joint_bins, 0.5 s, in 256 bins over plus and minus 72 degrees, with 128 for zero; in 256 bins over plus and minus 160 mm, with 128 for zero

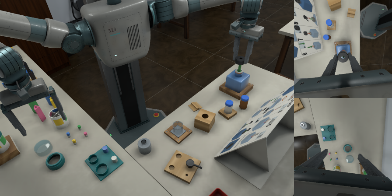R joints -8 125 8 119 120 -72 29, 437 -453 259, 0 0 -100, 0 -100 0, 128. L joints 104 77 -90 122 -80 99 155, 453 433 194, 0 -1 -100, -94 -33 0, 44. Torso joints 647. Base. Camera 1116 -309 833, -70 26 -67, 44 89 -11

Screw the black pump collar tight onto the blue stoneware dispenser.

128 128 128 128 128 128 128 255 128 129 128 128 128 128 128 68 128 128 128 128
